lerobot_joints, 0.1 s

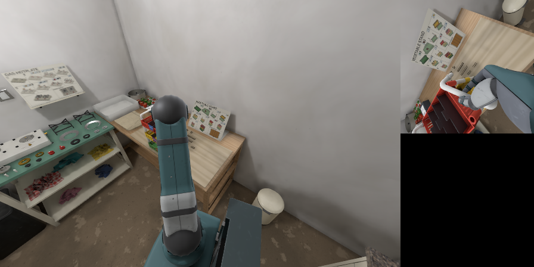R joints 61 32 113 -14 138, 384 -555 353, 79 -58 -19, -44 -32 -84, 2, tips 15 35 124, 16 59 126, 7 45 65. Torso joints 817. Base. Head -69 41. Camera -30 94 957, 27 -71 -66, -94 -35 0
{"j1.pos": 60.8, "j2.pos": 31.6, "j3.pos": 113.4, "j4.pos": -13.9, "j5.pos": 137.7, "grip.pos": 2, "thumb_x.pos": 14.9, "thumb_y.pos": 34.7, "thumb_z.pos": 124.2, "index_x.pos": 15.7, "index_y.pos": 59.3, "index_z.pos": 126.0, "middle_x.pos": 6.8, "middle_y.pos": 44.6, "middle_z.pos": 64.6, "t1.pos": 817.2, "forward.pos": 0.0, "left.pos": 0.0, "turn_left.pos": 0.0, "pan.pos": -69.3, "tilt.pos": 40.9}

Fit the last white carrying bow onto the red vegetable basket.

{"j1.pos": 58.8, "j2.pos": 30.9, "j3.pos": 107.1, "j4.pos": -6.1, "j5.pos": 150.6, "grip.pos": 0, "thumb_x.pos": 15.7, "thumb_y.pos": 40.6, "thumb_z.pos": 122.7, "index_x.pos": 16.8, "index_y.pos": 52.5, "index_z.pos": 123.7, "middle_x.pos": 6.7, "middle_y.pos": 44.5, "middle_z.pos": 64.4, "t1.pos": 817.2, "forward.pos": -0.2, "left.pos": 0.0, "turn_left.pos": 0.0, "pan.pos": -69.3, "tilt.pos": 41.0}
